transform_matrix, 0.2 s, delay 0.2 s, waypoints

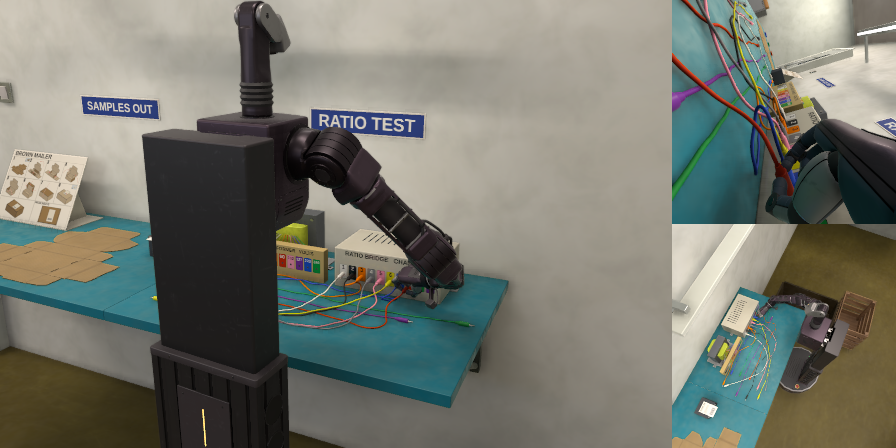R 526 -141 42, 52 36 -77, -7 92 39, 2, tips 15 28 90, 16 48 91, 6 38 53, -9 36 47, -18 35 42. Base. Camera -935 -717 724, 84 46 -30, 48 -88 0
matrix: -0.853 -0.066 0.518 0.526 0.150 0.919 0.364 -0.141 -0.501 0.389 -0.774 0.042; gripper: 0.002; thumb: 0.015 0.028 0.090; index: 0.016 0.048 0.091; middle: 0.006 0.038 0.053; ring: -0.009 0.036 0.047; little: -0.018 0.035 0.042
base: 0.000 0.000 0.000

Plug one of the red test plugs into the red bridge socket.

matrix: -0.848 -0.073 0.525 0.532 0.073 0.965 0.252 -0.140 -0.525 0.252 -0.813 0.039; gripper: 0.000; thumb: 0.015 0.033 0.088; index: 0.016 0.043 0.088; ring: -0.009 0.036 0.046; little: -0.018 0.034 0.043
